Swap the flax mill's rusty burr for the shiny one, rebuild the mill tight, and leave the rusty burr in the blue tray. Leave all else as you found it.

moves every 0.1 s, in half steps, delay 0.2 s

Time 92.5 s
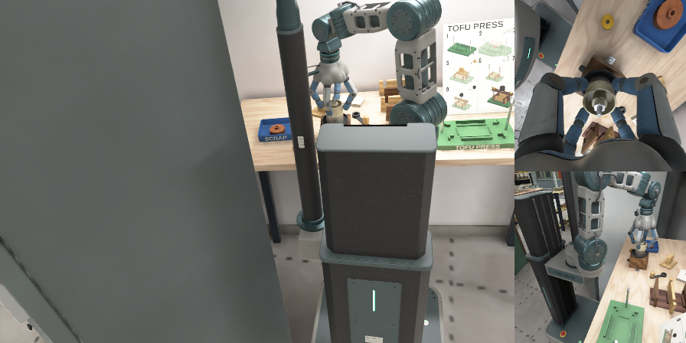C538 R532683560500600500539500592065t500458657i541500657m500542657r457500657e577600507

R530438515500532500500
R559460533500558500500
R580488542498574500500
R584508545498578500500
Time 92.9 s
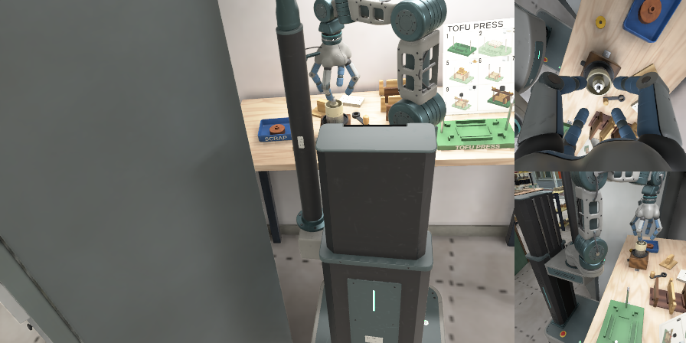C538 R536669562499600501552500585068t500456657i543500657m500543657r456500657e579599505

R580532542500578498500
R571552537500578498500
R556572530500578498500
R543586524502578498500e506510523
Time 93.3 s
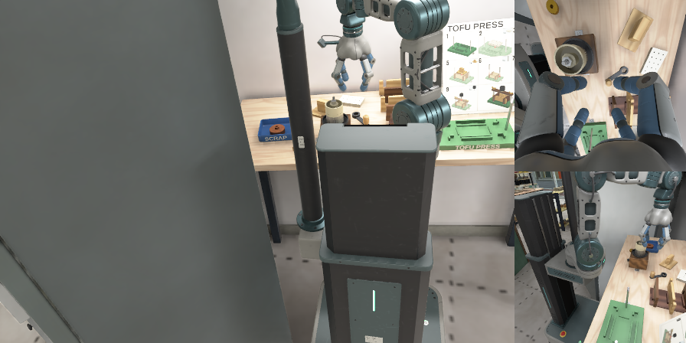C538 R553673571500600500590500543068t500456657i543500657m500543657r456500657e581600505

R528592515502576498500
R517590505502572500500
R506576503502556500500
R500554500502538500500
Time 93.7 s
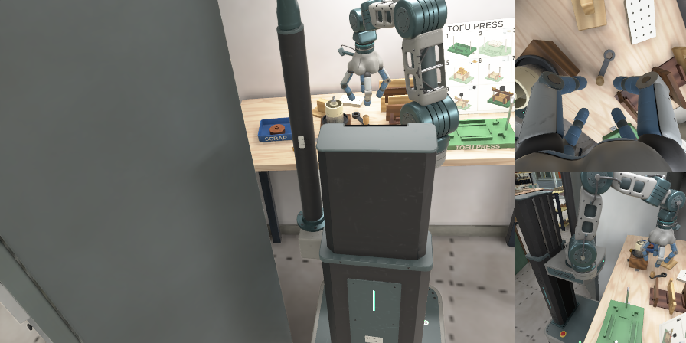C538 R561691576500600499599500487068t500456657i543500657m500543657r456500657e581601511

R500528498502518500500
hold
R500500502500500500500
R500500500
